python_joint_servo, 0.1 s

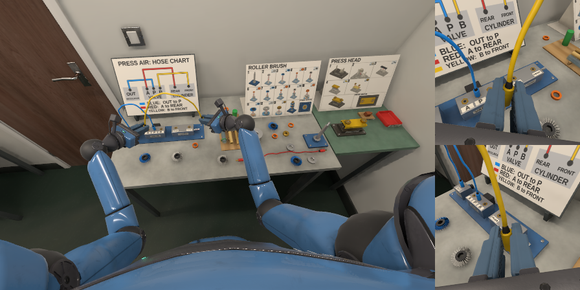R joints -9 15 99 40 -64 133, 641 0 212, 59 68 -44, 78 -62 9, 13. L joints 23 10 105 51 -74 121, 622 262 211, 76 -49 -43, -59 -79 -14, 14. Torso joints 691. Base. Camera 101 -7 804, 55 -6 -83, -10 -99 0
right.servo_j([-0.150, 0.263, 1.732, 0.702, -1.114, 2.325])
right.gripper.move(0.013)
left.servo_j([0.396, 0.182, 1.835, 0.884, -1.296, 2.106])
left.gripper.move(0.014)
torso.move(0.691)
base.move(0.000, 0.000, 0.000)

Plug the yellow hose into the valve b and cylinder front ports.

right.servo_j([-0.220, 0.269, 1.628, 0.767, -0.868, 2.317])
right.gripper.move(0.000)
left.servo_j([0.371, 0.160, 1.774, 0.973, -1.109, 2.109])
left.gripper.move(0.000)
